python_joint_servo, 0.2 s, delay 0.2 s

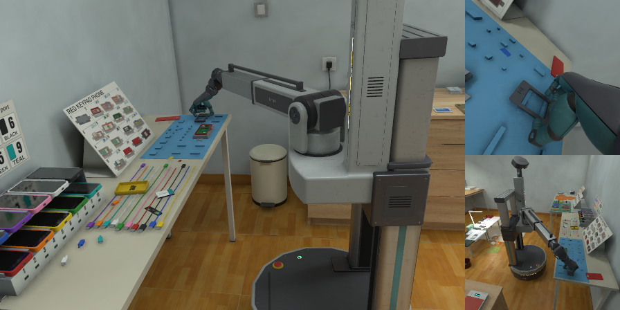R joints 59 89 277 30 -67 -59, 546 -651 795, -2 -1 -100, 99 -11 -2, 30, tips 15 14 108, 16 81 108, 6 36 87, -9 31 78, -19 32 70. Torso joints 516. Base. Camera 204 1214 1405, 10 -91 -40, -99 -8 -7
arm.servo_j([1.032, 1.547, 0.277, 0.522, -1.176, -1.037])
arm.gripper.move(0.030)
arm.move_thumb(0.015, 0.014, 0.108)
arm.move_index(0.016, 0.081, 0.108)
arm.move_middle(0.006, 0.036, 0.087)
arm.move_ring(-0.009, 0.031, 0.078)
arm.move_little(-0.019, 0.032, 0.070)
torso.move(0.516)
base.move(0.000, 0.000, 0.000)

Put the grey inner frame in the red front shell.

arm.servo_j([1.032, 1.542, 0.277, 0.523, -1.171, -1.041])
arm.gripper.move(0.027)
arm.move_thumb(0.016, 0.017, 0.107)
arm.move_index(0.017, 0.079, 0.105)
arm.move_middle(0.006, 0.036, 0.086)
arm.move_ring(-0.009, 0.031, 0.077)
arm.move_little(-0.018, 0.033, 0.070)
